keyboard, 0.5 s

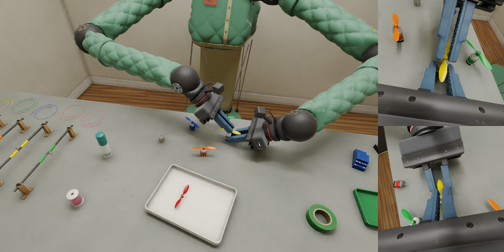R 131 468 495, 69 66 -31, -41 0 -91, 7. L 143 506 490, -76 55 33, 40 0 92, 19. Camera 524, 0 68 73, 100 0 0

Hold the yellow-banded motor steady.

R> f5 w1 x7 L> x5
